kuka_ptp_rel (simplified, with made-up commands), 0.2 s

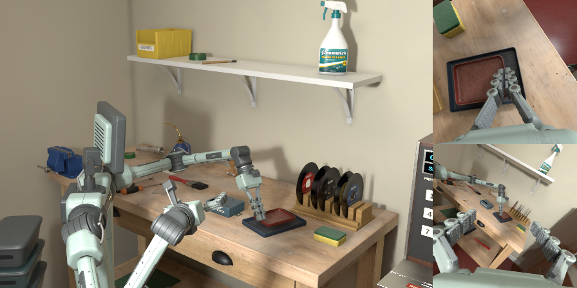R joints 28 63 31 102 -43 87 -44, 421 -337 299, 35 93 -10, 91 -31 27, 116. L joints 88 42 -71 89 -84 77 -14, 650 98 50, 26 -47 -85, -88 -48 0, 2. Torso joints 276. Camera 367 -1610 824, 7 96 -28, 100 -7 0

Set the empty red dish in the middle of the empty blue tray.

R: PTP_REL {A1 -0.04, A2 -0.02, A3 0.10, A4 0.02, A5 0.01, A6 0.04, A7 0.03}
L: PTP_REL {A1 -0.80, A2 -0.01, A3 -0.22, A4 0.02, A5 -0.34, A6 -0.72, A7 -0.51}
L: GRIP(0.3)
